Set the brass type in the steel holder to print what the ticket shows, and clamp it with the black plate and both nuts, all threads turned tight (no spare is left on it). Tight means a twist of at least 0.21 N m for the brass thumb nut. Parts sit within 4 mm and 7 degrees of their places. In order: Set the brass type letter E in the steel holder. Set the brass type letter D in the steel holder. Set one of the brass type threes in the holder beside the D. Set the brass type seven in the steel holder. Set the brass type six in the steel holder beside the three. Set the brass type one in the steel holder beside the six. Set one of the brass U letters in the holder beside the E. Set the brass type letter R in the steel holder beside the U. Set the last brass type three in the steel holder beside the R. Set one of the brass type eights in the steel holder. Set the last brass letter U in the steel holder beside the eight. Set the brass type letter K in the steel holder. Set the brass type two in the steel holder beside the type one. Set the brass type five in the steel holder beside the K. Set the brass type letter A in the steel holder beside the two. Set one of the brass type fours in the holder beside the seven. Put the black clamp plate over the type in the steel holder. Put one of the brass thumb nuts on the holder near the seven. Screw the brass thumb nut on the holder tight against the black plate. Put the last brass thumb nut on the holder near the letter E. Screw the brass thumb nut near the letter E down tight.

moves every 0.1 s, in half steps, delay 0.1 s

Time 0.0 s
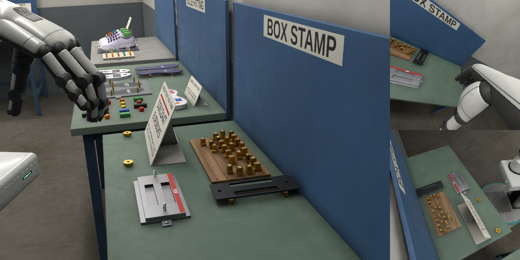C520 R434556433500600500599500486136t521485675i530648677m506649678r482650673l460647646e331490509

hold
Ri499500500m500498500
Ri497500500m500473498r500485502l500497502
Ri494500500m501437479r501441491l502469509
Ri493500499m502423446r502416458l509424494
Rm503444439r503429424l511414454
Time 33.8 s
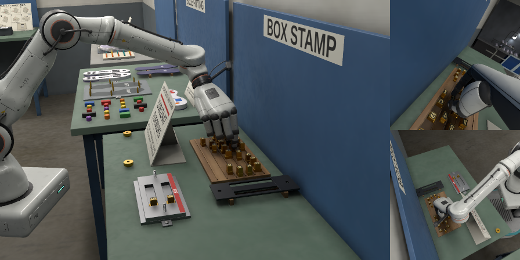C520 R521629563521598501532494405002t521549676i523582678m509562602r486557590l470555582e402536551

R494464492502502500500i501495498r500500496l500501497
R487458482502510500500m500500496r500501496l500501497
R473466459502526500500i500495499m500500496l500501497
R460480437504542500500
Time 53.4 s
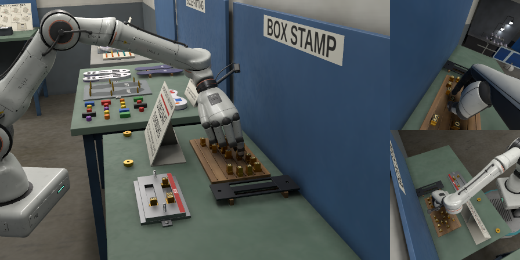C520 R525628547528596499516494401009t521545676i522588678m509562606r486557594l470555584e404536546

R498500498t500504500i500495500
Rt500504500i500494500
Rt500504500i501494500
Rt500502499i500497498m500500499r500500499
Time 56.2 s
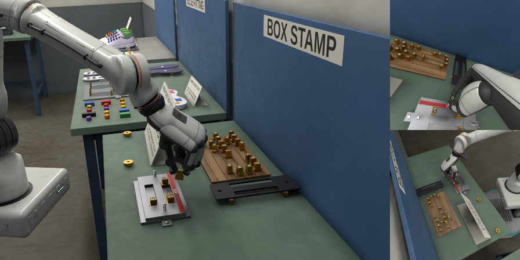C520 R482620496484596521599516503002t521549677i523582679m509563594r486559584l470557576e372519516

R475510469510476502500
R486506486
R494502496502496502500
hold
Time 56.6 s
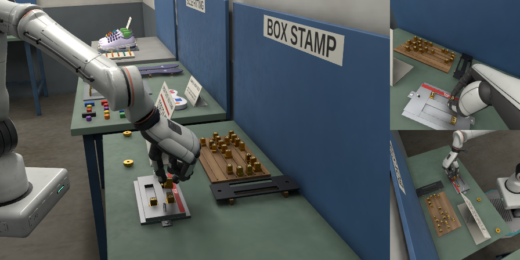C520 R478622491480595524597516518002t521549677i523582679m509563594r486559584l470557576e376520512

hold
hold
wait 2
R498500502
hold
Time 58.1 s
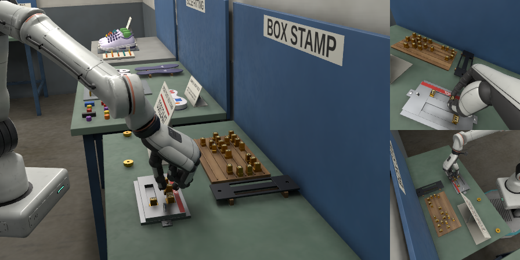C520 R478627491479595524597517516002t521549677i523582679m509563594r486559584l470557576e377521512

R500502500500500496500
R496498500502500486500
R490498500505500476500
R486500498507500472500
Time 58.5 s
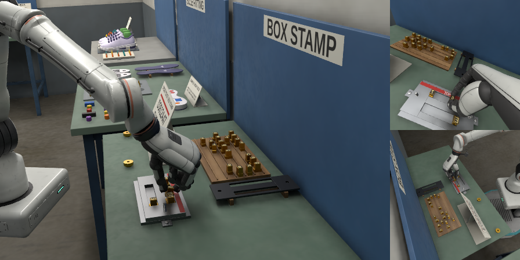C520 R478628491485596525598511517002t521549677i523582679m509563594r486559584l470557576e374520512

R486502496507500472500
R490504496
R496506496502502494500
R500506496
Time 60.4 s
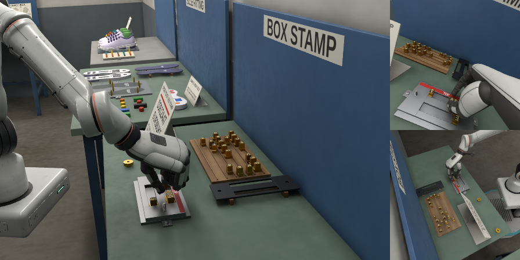C520 R477625491501596528598495517009t522544677i522586678m509563594r486559584l469557576e370519514

R540482559490498498500t500503500m500501506r500500505l501497504
R550490576490498498500i500499500m499501505r500501504l501498504
R553492586490498496500t500501500r500500503l500500503
R555496586488500496500m500500503r500500503
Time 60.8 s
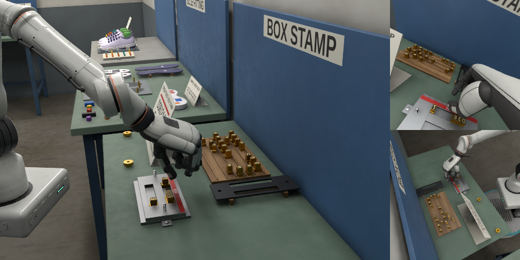C520 R487622504501598522598495518007t522547677i522587678m509563601r486559590l470554582e370518519

R555496588488500496500r500499502l501501502
R557494588488498496500m500499502
R555494586488498496500m500499502r500499501
R559496588490498494500r500499501l500500501
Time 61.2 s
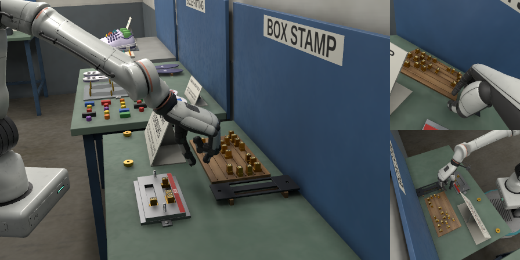C520 R499621522502599512598496520006t521547677i522586678m509563604r486558592l470555584e375519523

R555498584490500494500r500499501
R552502580490500496500m500500501r500499501
R550504576490498496500
R536504555494498496500
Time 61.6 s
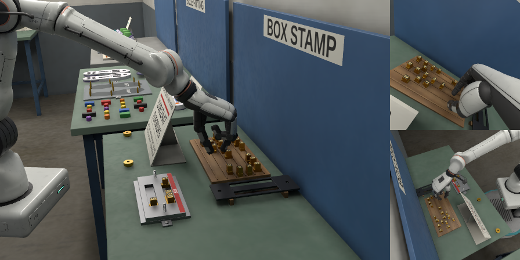C520 R510622538504600505598495521006t521547677i522586678m509562605r486557593l470555585e381521526

R521502535496500496500
R507498516
R502498504
hold
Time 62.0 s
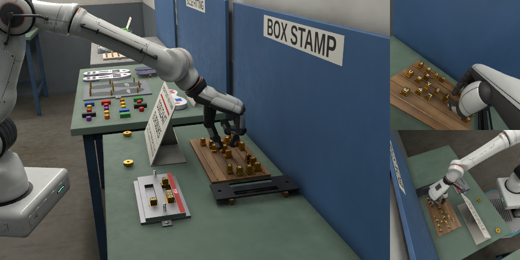C520 R516622547505600501597495522006t521547677i522586678m509562605r486557594l470555585e385523529

hold
hold
hold
hold
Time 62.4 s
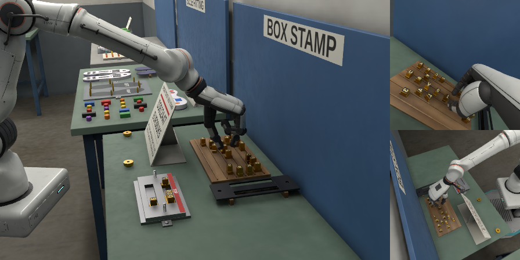C520 R516622546506600501597494522006t521547677i522586678m509562605r486557594l470555585e385523528

R498496498
hold
R496496498
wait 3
R504504508t500498500i500502500
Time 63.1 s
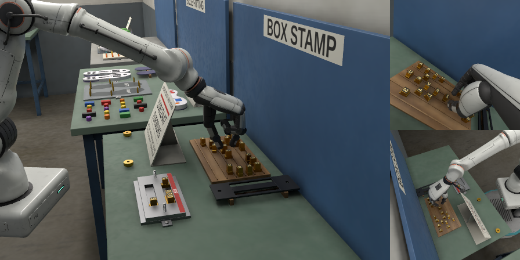C520 R516622546506600501597494522006t521547677i522586678m509562605r486557594l470555585e385523528

R507512516
R505520516500498500500
R502524510
R500522504
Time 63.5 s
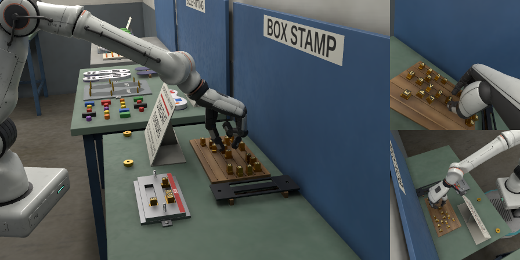C520 R517627549505600501597495523009t521545677i522588678m509562606r486557594l470555585e388524529

R498514500
R498506498
hold
hold
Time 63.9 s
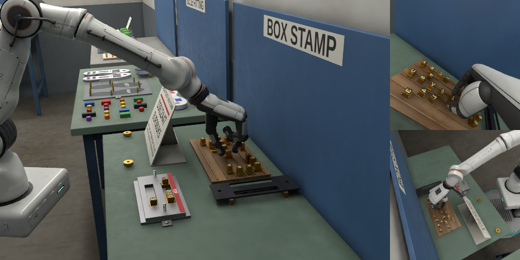C520 R517629550505600501597494523009t521545677i522588678m509562606r486557594l470555585e389524529

Rt500504500i500497500
Rt500506500i500495500
Rt500506500i500495500
Rt500506500i500495500
R498498500t500503499i500498499
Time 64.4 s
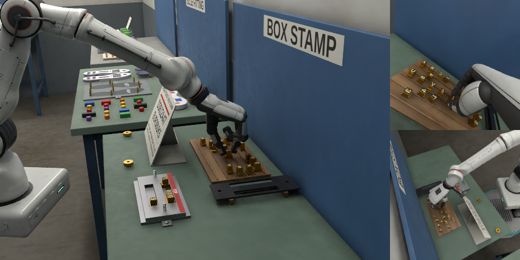C520 R517629550506600501597494523003t521549677i522584679m509562606r486557594l470555585e389524529

Rt501506498i501495498m500499497r500500497l500501498
R498496500m500499495r500500496l501500496
R498488500t500507498i501494499r500500496l501501496
R498478498m500500495r500500496l501501496
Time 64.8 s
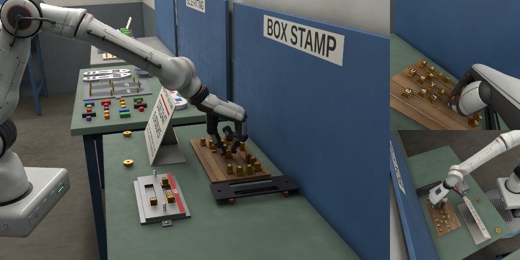C520 R517629550505600501597494522001t522550677i523583678m509562602r486557591l470556582e389524529

R494466494m500500495r500500496l501501496
R488460486500500502500
R473466465500502504500t501506498m500500496r500501497l500501497
R460478445500502506500
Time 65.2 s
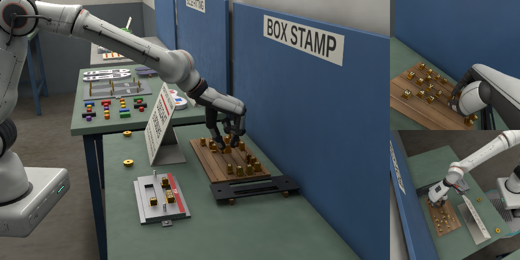C520 R516622548505600501597495522001t521550677i523583679m509562597r486557586l470557578e384522528

R446488428498502508500
R440494422498500510500m500501499r499502499
R439496418498500512500
R439496418498502512500
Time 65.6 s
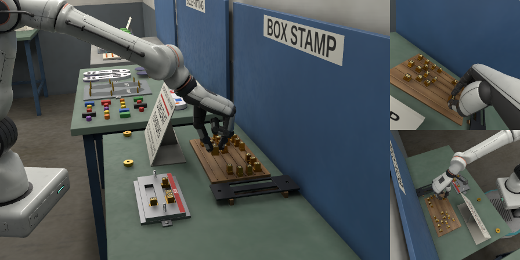C520 R504620532500600500598500521002t521550677i523583679m509563594r486559584l469558576e376519525

R439496418498502512500
R439496418496502512500
R438498420496502512500
R438500420496502512500
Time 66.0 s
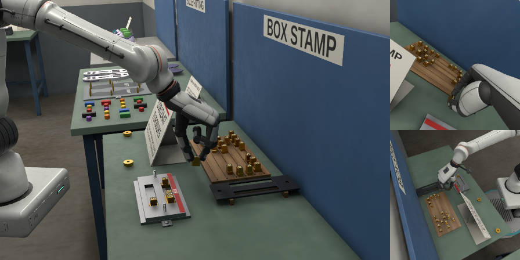C520 R491619514492600499598508520002t521550677i523583679m509563594r486559584l469558576e368518523

R442504422498500512500
R446508428498500512500
R458512447
R473510467498500506500
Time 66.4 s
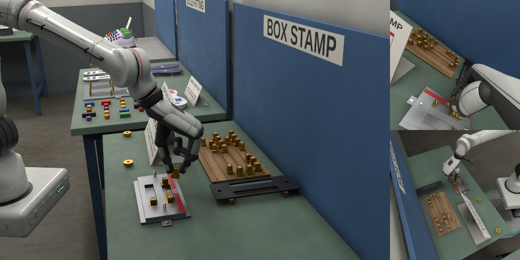C520 R479621498486599498597515519002t521550677i523583679m509563594r486559584l469558576e365517521

R488504486
R496502494
hold
hold
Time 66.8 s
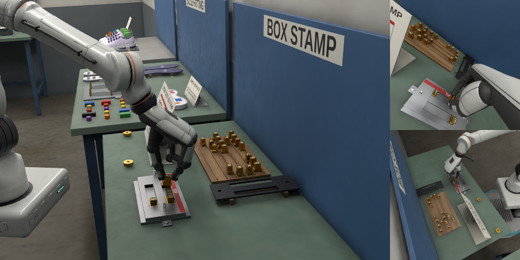C520 R476622495484599497597516519002t521550677i523583679m509563594r486559584l469558576e366517521

R498498500498500500500
hold
hold
hold
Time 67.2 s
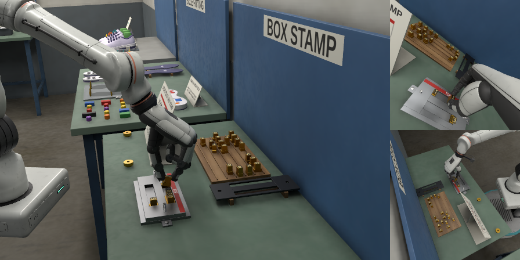C520 R476622495484599496597517519002t521550677i523583679m509563594r486559584l469558576e365517521

hold
R500498502
hold
Rt502506499
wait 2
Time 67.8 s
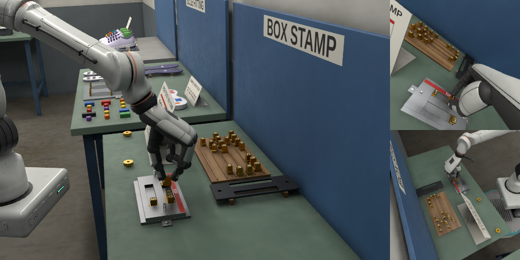C520 R476622496484599496597517519002t521550677i523583679m509563594r486559584l469558576e366517521

R498506498502504498500
R498514496504508498500
R496520496
R498520498
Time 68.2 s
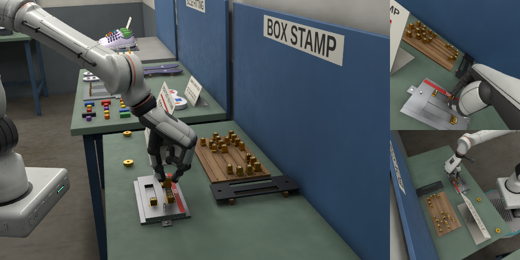C520 R476624495484599499597516515002t522550677i523583679m509563594r486559584l469558576e366517521

R498516500
R500510500
R502506500500500498500
R500502500500500494500
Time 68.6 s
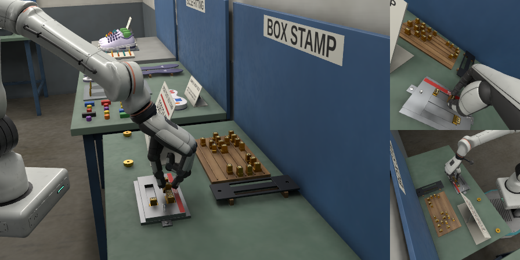C520 R477627495484599499598516515002t522550677i523583679m509563594r486559584l469558576e367517520

R494500500502500486500
R490498500507500476500
R486500498507500472500
R486502496505502474500
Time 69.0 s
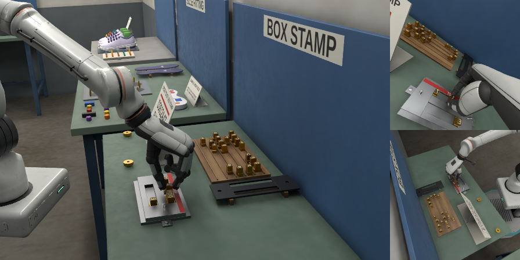C520 R476628495497600502599503516002t522550677i523583679m509563594r486559584l469558576e361516522

R490504496503502484500
R496506494502500494500
R500506496
R500506496
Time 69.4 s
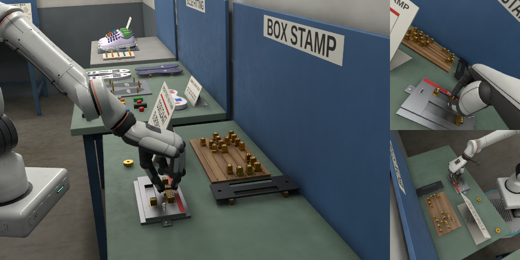C520 R475629494507600503599493515002t522550677i523583679m509563594r486559584l469558576e360516522

hold
R498502498
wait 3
R498504500t499503499i500497499
Rt500499500i500499500
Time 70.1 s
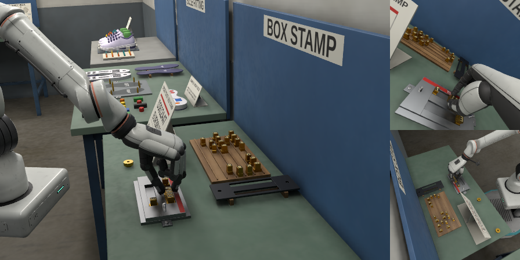C520 R475630494507600504599493515002t523550677i523583679m509563594r486559584l469558576e360516522

Ri500501500
R498500500t500498500i500502500
R498492500t500497500
R500482502t500496500i500503499
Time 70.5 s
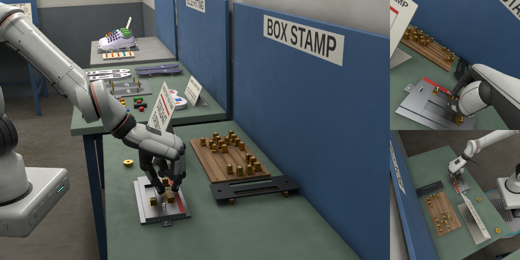C520 R475629494507600504599493515005t522548677i523585679m509563594r486559584l469558576e360516522

R506468508500500500500t500496500i499504500
R513462522t500499500i500502500m500500503r500500503l500499502
R527468547t499501500i499499500r500497504l500500504
R540480569502498500500r500497505l500500504
